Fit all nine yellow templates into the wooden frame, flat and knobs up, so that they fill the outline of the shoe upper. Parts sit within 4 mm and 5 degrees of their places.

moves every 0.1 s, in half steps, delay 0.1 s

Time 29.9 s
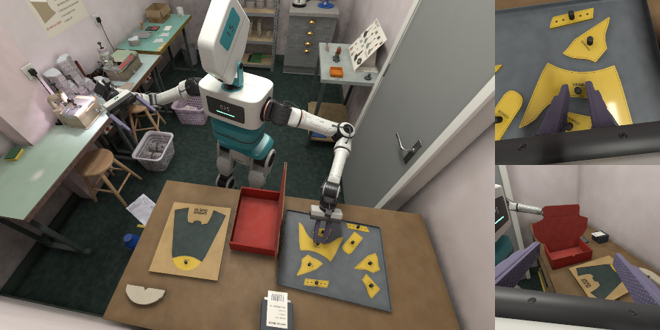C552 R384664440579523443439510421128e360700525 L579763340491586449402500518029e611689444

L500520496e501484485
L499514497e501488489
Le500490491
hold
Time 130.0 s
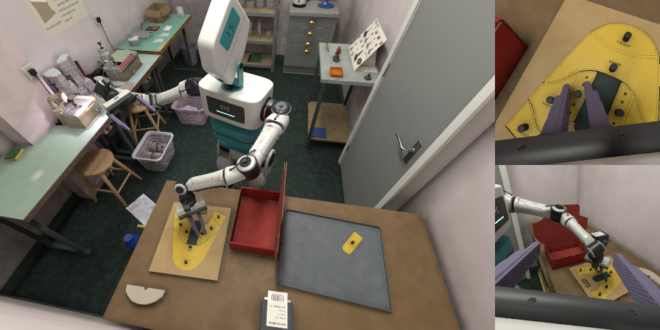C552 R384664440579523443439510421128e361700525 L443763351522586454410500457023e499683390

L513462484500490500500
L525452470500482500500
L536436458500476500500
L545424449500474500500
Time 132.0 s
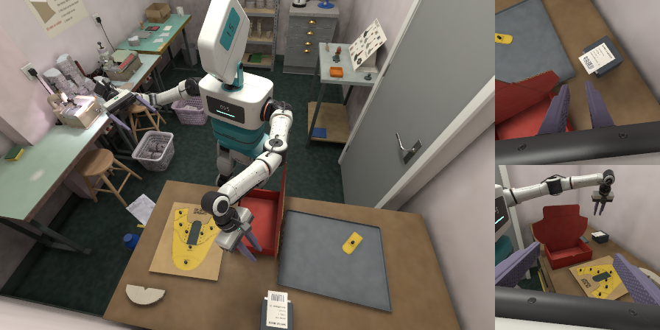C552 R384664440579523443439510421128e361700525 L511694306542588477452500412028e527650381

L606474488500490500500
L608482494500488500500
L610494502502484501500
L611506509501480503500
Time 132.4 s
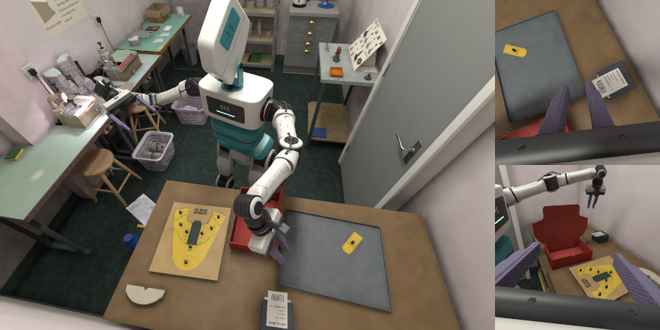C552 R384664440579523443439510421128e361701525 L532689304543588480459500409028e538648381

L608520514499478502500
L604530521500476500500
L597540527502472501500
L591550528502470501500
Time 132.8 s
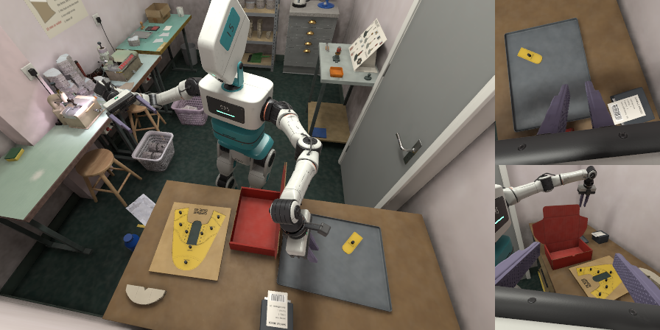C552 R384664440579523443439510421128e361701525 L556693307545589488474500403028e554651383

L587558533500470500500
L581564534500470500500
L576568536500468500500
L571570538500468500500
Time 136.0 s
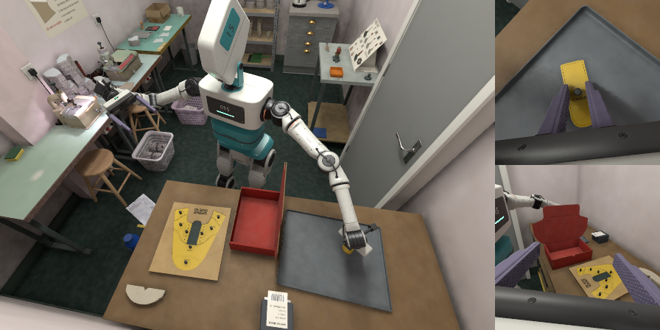C552 R384664440579523443439510421128e360701525 L621767343536589528561500421028e580682393

hold
hold
hold
L500498500
L500486500
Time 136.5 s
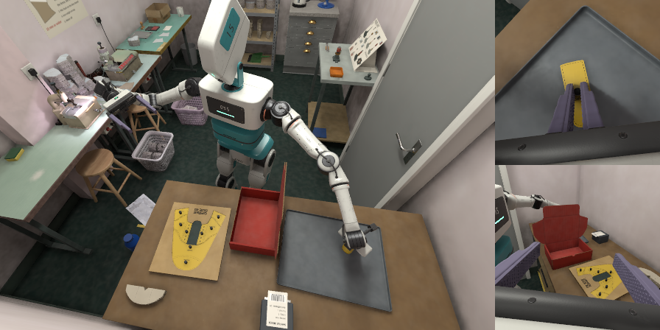C552 R384664440579523443439510421128e360701525 L621767343536589528561500421012e581682393

L500472500
L500464500
L500464500
L502478501
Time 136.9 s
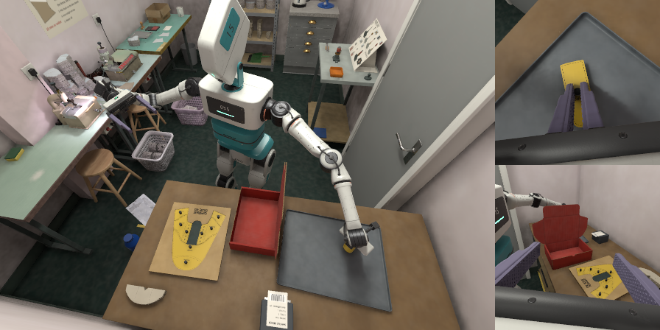C552 R384664440579523443439510421128e360701525 L621760343536589528561500421012e584678395

hold
L500500500
hold
L496496498500502500500
L485478485500508500500
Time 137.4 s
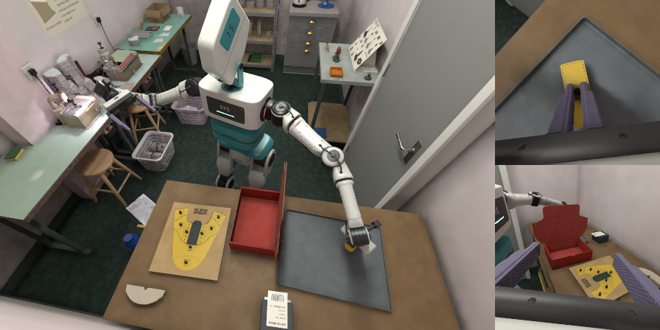C552 R384664440579523443439510421128e360701525 L622759343536589528561500421012e584677395

L472458467499514502500
L459438453499520502500
L449426446500524500500
L443422445500526500500
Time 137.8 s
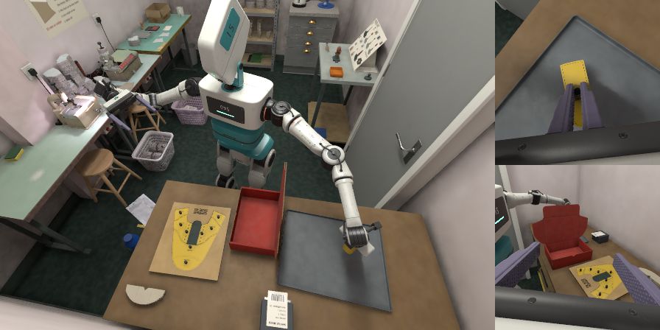C552 R384664440579523443439510421128e360701525 L616750337538589524553500415012e583674394

L442424447500528500500
L441424448500528500500
L439424449500528500500e465464481
L435426452500530500500
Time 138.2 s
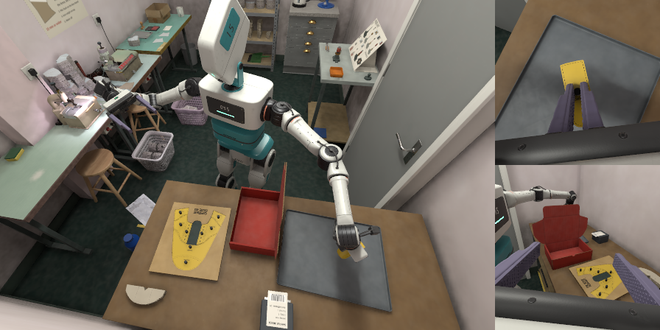C552 R384664440579523443439510421128e360701525 L603733325542590515534500406012e577668390

L433428455500530500500
L431430459500530500500
L428430461500532500500
L423432466500532500500
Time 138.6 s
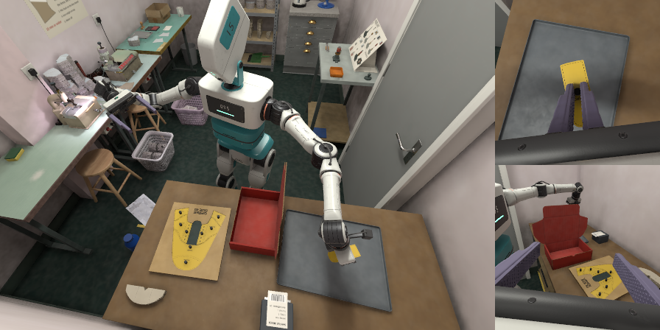C552 R384664440579523443439510421128e361700525 L588716315544590505511500401012e569661386

L419436468500532500500
L415440473500532500500
L413442476500532500500
L409448483500532500500
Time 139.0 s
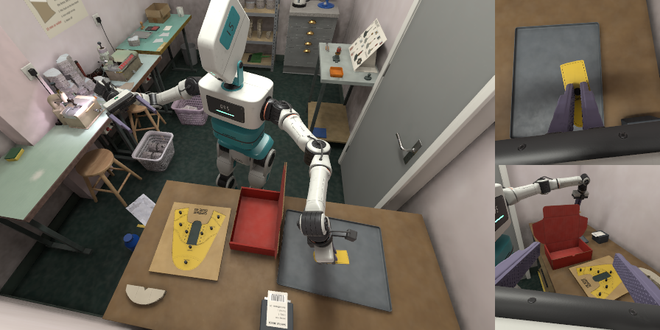C552 R384664440579523443439510421128e361700525 L567700307543590493483500402012e558653383

L405454488500532500500
L400460492498532499500
L397464497498530499500
L393474504500530500500
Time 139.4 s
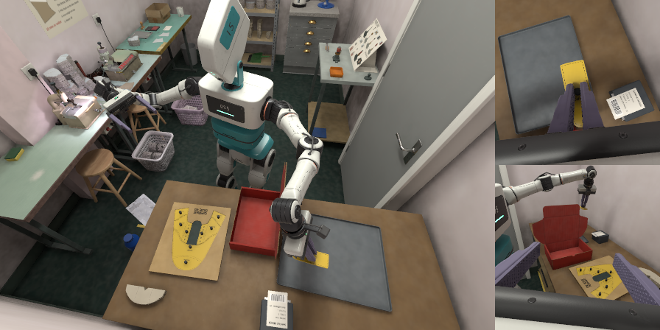C552 R384664440579523443439510421128e361700525 L549691305541589483462500408012e552649382

L392482508500528500500
L391490512498526499500
L390496519500526500500e461488502
L391504521500526500500
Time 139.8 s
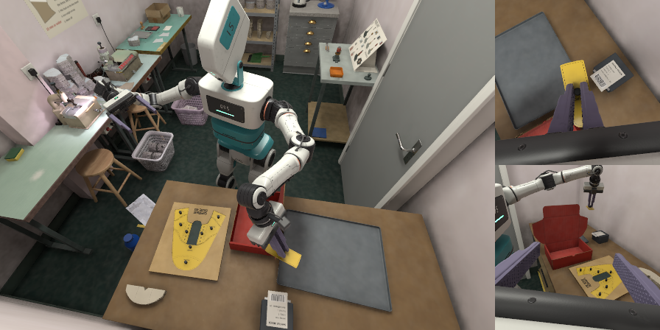C552 R384664440579523443439510421128e361700525 L522687308537589472441500420012e542646382

L392510524498524499500
L395520528500522500500
L395526530500522500500
L398532534500522500500
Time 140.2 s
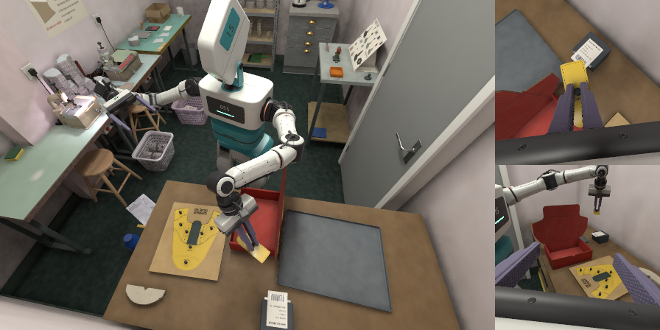C552 R384664440579523443439510421128e360700525 L498690313532588466427500432012e533647382

L400536535500522500500
L404542535500522500500
L407548539500522500500
L410554541500522500500
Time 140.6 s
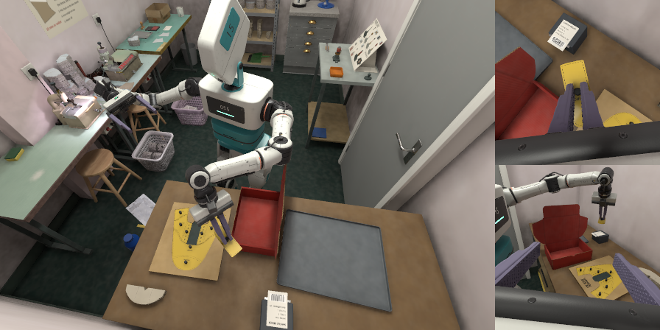C552 R384664440579523443439510421128e360700525 L476698322526588460416500445012e523650382

L413558540499524502500
L419562541499524502500
L423568543502526501500
L427572543502528501500
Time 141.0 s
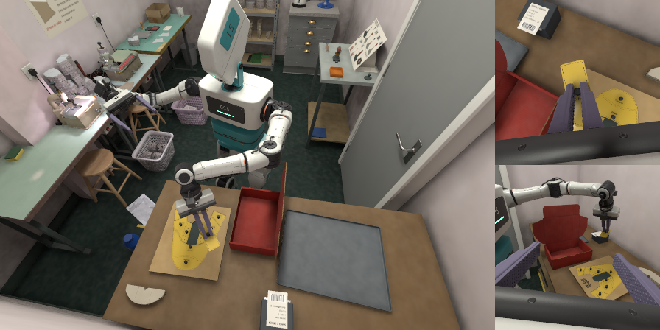C552 R384664440579523443439510421128e360700525 L457712331519588456408500461012e516657382

L432576543500528500500
L438578544502528501500
L445582543502530501500
L452586543502532501500
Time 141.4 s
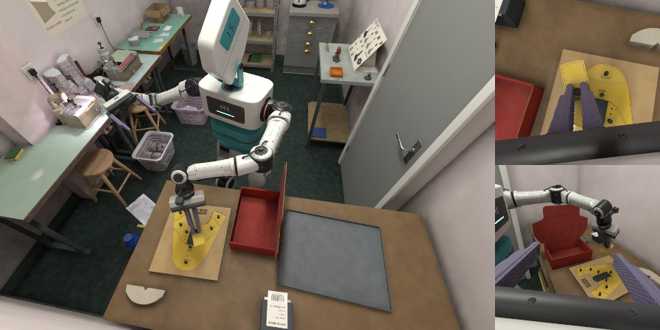C552 R384664440579523443439510421128e360701525 L444727340510588454402500479012e511663383

L458590541502534501500
L466590538502534501500
L474588536502534501500
L483572527502530501500
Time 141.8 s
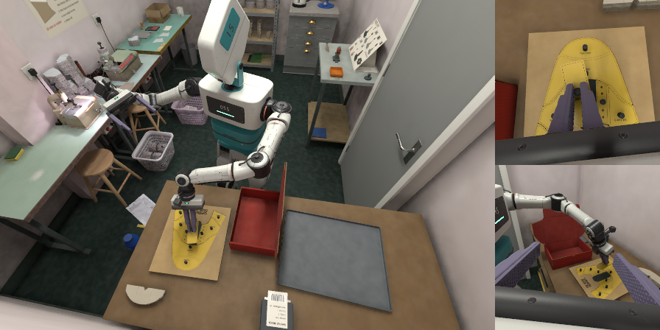C552 R384664440579523443439510421128e360701525 L434749350497589454400501508012e510675384

L491554520502522501500e507520499
L497538510502510501500
L501528503
L500520500
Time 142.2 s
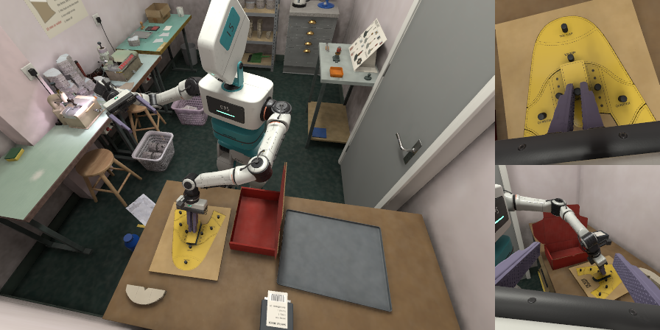C552 R384664440579523443439510421128e361700525 L432759353491589456402500521012e511678384

L500514500
hold
hold
hold
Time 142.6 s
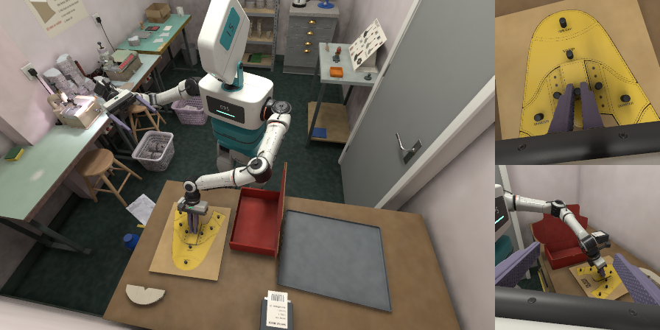C552 R384664440579523443439510421128e361700525 L432763353491589456402500521012e510680384

L500502500500502500500
L501504498
L501504498
L500504500
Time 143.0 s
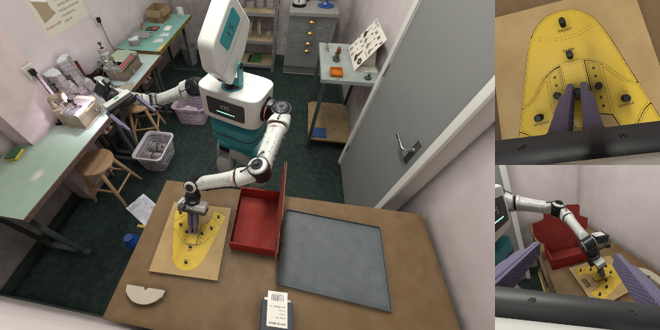C552 R384664440579523443439510421128e361700525 L432763353490589456402500522012e510680384

L500506500
L500506500
L500504500
hold
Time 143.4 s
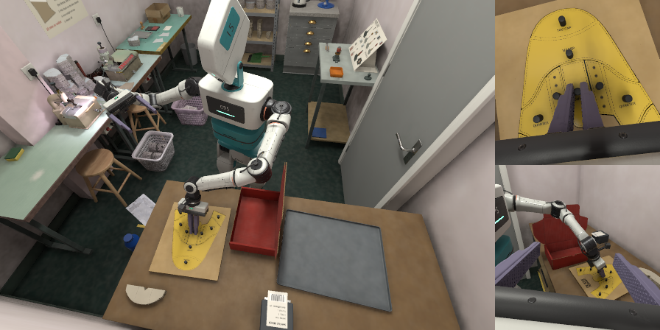C552 R384664440579523443439510421128e361700525 L432765353490589456402500521012e510681384

L500502500
hold
hold
L499502502502500501512
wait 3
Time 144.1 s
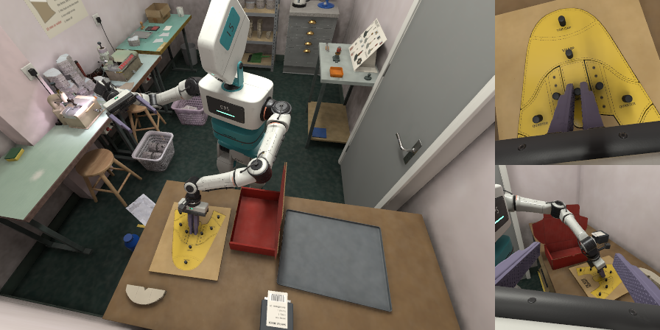C552 R384664440579523443439510421128e361700525 L432765353490589456402499521020e510681384

L500488500
L500468500
L494442506498500499540
L482422520496500500540
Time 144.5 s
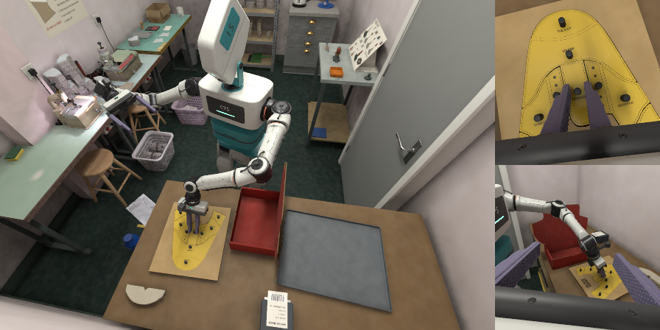C552 R384664440579523443439510421128e361700525 L432760353490589456402499521034e511677383

L472410531493500501535
L470402534493500501500
L474412532493500501500
L480432525
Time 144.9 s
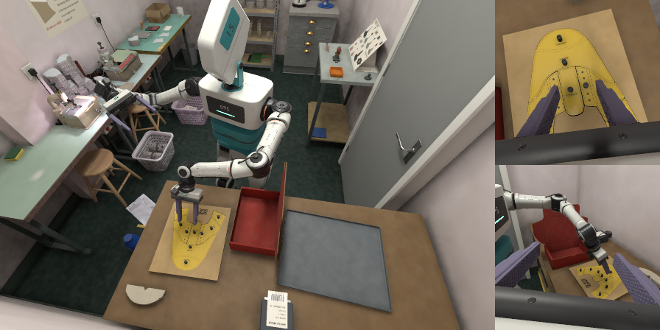C552 R384664440579523443439510421128e361700525 L427742359489587452402500522064e508670384

L487458516497498501500e485470508
L494484506e491486504
L500498500e497498501
hold
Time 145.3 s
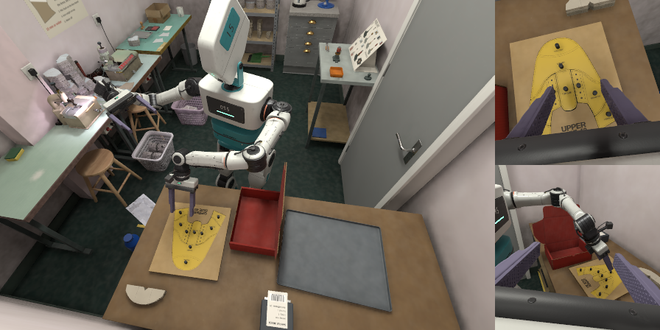C552 R384664440579523443439510421128e361700525 L424732363489586450402500521080e505664385

hold
hold
hold
hold
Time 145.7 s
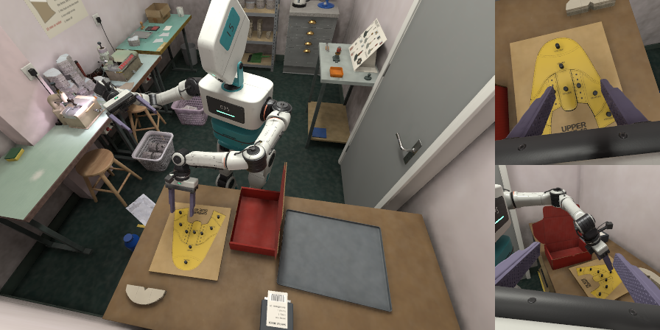C552 R384664440579523443439510421128e361700525 L424732363489586450402500521080e505664385

hold
hold
hold
hold
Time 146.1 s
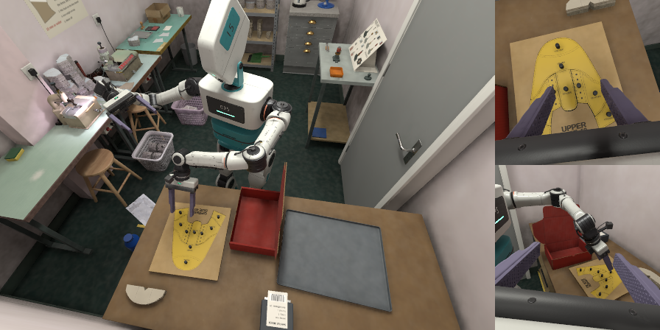C552 R384664440579523443439510421128e361700525 L424732363489586450402500521080e505664385

done
